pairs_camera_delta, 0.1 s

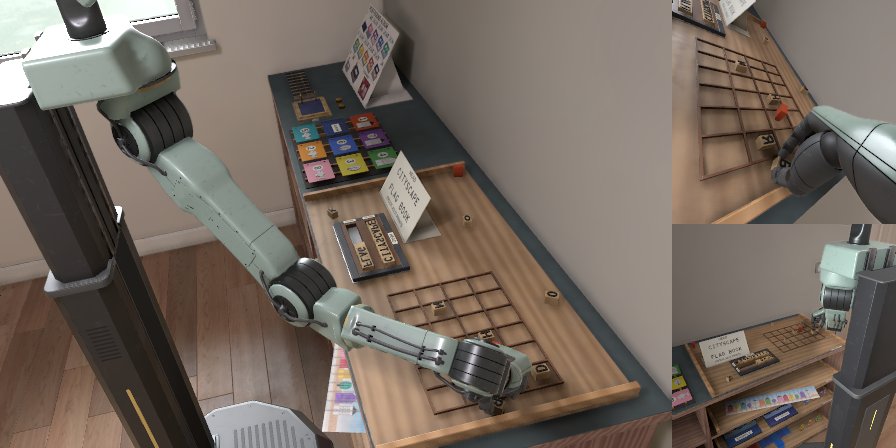R 290 324 1080, 11 80 59, 58 -53 62, 5, tips 20 39 148, 22 73 150, 8 53 82, -13 48 73. Base. Camera 1802, -12 -80 -58

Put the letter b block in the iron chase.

position x=+0 y=+0 z=+0 grip=-5 thumb thumb_x=+1 thumb_y=+9 thumb_z=-2 index index_x=+1 index_y=-9 index_z=-3 middle middle_x=+0 middle_y=+0 middle_z=-3 ring ring_x=+0 ring_y=+1 ring_z=-2 | base forward=+0 left=+0 turn_left=+0.0
